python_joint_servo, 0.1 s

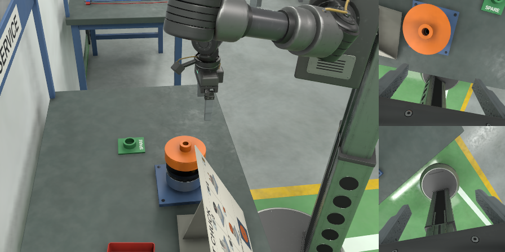R joints 116 14 -73 143 -82 33 -135, 300 -102 410, 0 0 -100, 0 -100 0, 110. L joints 114 43 -117 143 -70 2 31, 361 278 265, 0 0 -100, 42 -91 0, 110. Torso joints 896. Base. Camera 130 1256 957, 21 -76 -61, -96 -29 3
right.servo_j([2.024, 0.247, -1.267, 2.498, -1.430, 0.585, -2.350])
right.gripper.move(0.110)
left.servo_j([1.987, 0.757, -2.043, 2.491, -1.229, 0.042, 0.536])
left.gripper.move(0.110)
torso.move(0.896)
base.move(0.000, 0.000, 0.000)

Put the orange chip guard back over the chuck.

right.servo_j([2.023, 0.250, -1.266, 2.501, -1.430, 0.584, -2.350])
left.servo_j([1.987, 0.755, -2.042, 2.489, -1.227, 0.047, 0.535])
